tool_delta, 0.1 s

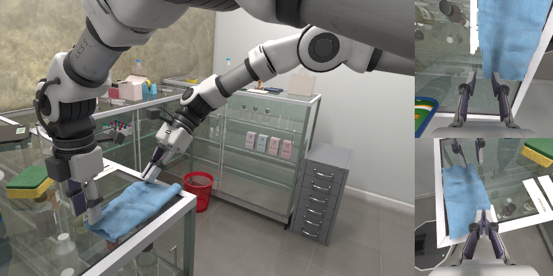R -123 313 551, -48 72 -50, -73 0 69, 2. L -214 318 413, 2 100 3, 87 0 -49, 33. Camera 1346, 2 36 93, 100 -5 0

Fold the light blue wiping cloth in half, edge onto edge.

R500500500500500500503 L499500510500498500500
